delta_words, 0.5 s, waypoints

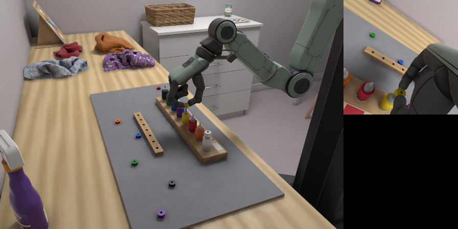R 43 418 808, 1 100 -5, -96 -1 -28, 4, tips 22 38 128, 24 69 131, 8 54 76, -13 51 67. Camera 512, 0 48 88, 100 0 0

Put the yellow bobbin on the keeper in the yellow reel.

R right 1 down 10 close 4t500506498i500494497m500500500r500500500
